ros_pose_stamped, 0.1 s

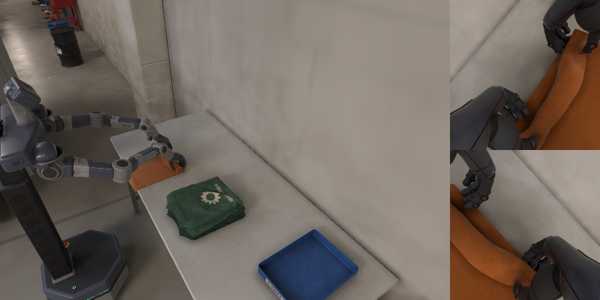R 707 -103 25, -1 -1 -100, 96 29 -1, 28, tips 15 25 124, 21 68 125, 4 69 125, -13 69 122, -28 71 109. L 689 76 32, -13 4 -99, -93 33 13, 36, tips 15 -21 124, 21 -72 126, 4 -72 125, -13 -73 121, -27 -75 109. Base. Camera 215 -1534 1231, 41 70 -59, 86 -51 -1
right_pose: {position: {x: 0.7072, y: -0.1031, z: 0.0251}, orientation: {x: -0.595, y: -0.804, z: 0.006, w: 0.002}}
right_gripper: {position: 0.0282}
right_thumb: {thumb_x: 0.0148, thumb_y: 0.0252, thumb_z: 0.1242}
right_index: {index_x: 0.0211, index_y: 0.0681, index_z: 0.1249}
right_middle: {middle_x: 0.0039, middle_y: 0.0687, middle_z: 0.1251}
right_ring: {ring_x: -0.0127, ring_y: 0.0692, ring_z: 0.1219}
right_little: {little_x: -0.0279, little_y: 0.0710, little_z: 0.1090}
left_pose: {position: {x: 0.6887, y: 0.0759, z: 0.0321}, orientation: {x: 0.576, y: -0.815, z: -0.054, w: 0.039}}
left_gripper: {position: 0.0358}
left_thumb: {thumb_x: 0.0150, thumb_y: -0.0214, thumb_z: 0.1242}
left_index: {index_x: 0.0206, index_y: -0.0721, index_z: 0.1257}
left_middle: {middle_x: 0.0042, middle_y: -0.0722, middle_z: 0.1254}
left_ring: {ring_x: -0.0125, ring_y: -0.0727, ring_z: 0.1214}
left_little: {little_x: -0.0274, little_y: -0.0746, little_z: 0.1090}
base: {forward: 0.0000, left: 0.0000, turn_left: 0.000}

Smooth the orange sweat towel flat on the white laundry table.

right_pose: {position: {x: 0.7075, y: -0.1033, z: 0.0256}, orientation: {x: -0.591, y: -0.806, z: 0.017, w: 0.010}}
right_gripper: {position: 0.0283}
right_thumb: {thumb_x: 0.0145, thumb_y: 0.0256, thumb_z: 0.1241}
right_index: {index_x: 0.0217, index_y: 0.0690, index_z: 0.1246}
right_middle: {middle_x: 0.0038, middle_y: 0.0693, middle_z: 0.1248}
right_ring: {ring_x: -0.0127, ring_y: 0.0683, ring_z: 0.1219}
right_little: {little_x: -0.0279, little_y: 0.0701, little_z: 0.1090}
left_pose: {position: {x: 0.6888, y: 0.0748, z: 0.0321}, orientation: {x: 0.570, y: -0.818, z: -0.062, w: 0.044}}
left_gripper: {position: 0.0359}
left_thumb: {thumb_x: 0.0150, thumb_y: -0.0208, thumb_z: 0.1244}
left_little: {little_x: -0.0273, little_y: -0.0746, little_z: 0.1089}
base: {forward: 0.0002, left: 0.0000, turn_left: 0.000}
